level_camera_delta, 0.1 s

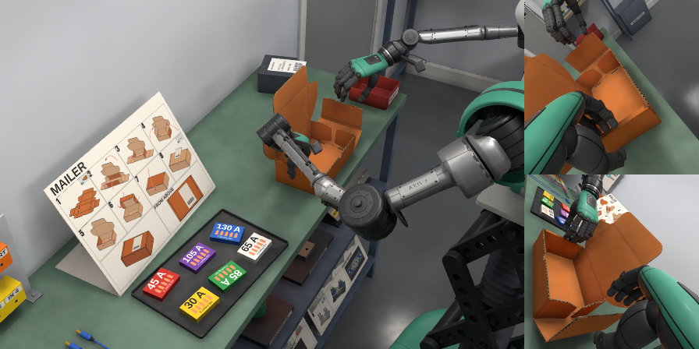R 247 1023 1528, -37 92 -9, -84 -38 -40, 52, tips 15 13 124, 21 80 125, 4 81 125, -12 81 122, -28 83 109. L 85 1080 1283, -1 100 3, -49 2 -87, 32, tips 15 -24 124, 20 -70 125, 4 -72 124, -13 -71 121, -28 -73 109. Base. Camera 2043, 0 65 76, 100 1 0

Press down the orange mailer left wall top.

R501509526499473511499t500500500i500499500m500501500r500500500l500499500 L499516498496500500506t500500500i500503499m498485506r500500500l500500500 B500500500
